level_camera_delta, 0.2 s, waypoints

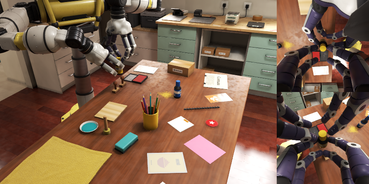R -160 592 1319, 53 73 43, 63 0 -78, 34, tips 29 -29 235, 29 31 235, -29 11 229, -29 -12 229. L -124 527 1361, 0 100 0, -87 0 49, 36, tips 29 31 234, 29 -31 234, -29 -31 234, -29 30 234. Camera 739, -2 50 87, 100 3 0

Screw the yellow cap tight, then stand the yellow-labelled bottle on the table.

R500500500500500500485t500517494i501476491m500496498r500504498 L489499503500461500500t500500500i500500500m500500500r500500500
